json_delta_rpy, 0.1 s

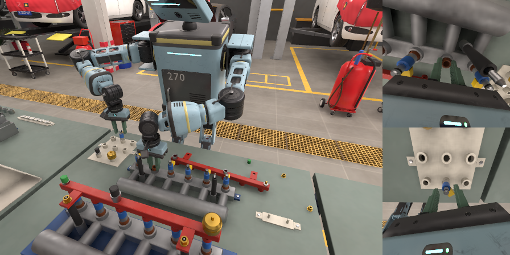R 330 -270 926, 0 -1 -100, 24 -97 1, 36. L 488 2 907, 0 -1 -100, -1 -100 1, 21. Base. Camera 1019 341 1486, -80 -27 -54, -32 95 0

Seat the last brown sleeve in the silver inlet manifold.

{"right": {"position": {"x": -0.3, "y": -0.1, "z": -0.8}, "rotation": {"roll": 0.5, "pitch": -0.1, "yaw": 0.0}, "grip": 0.00}, "left": {"grip": 0.31}}
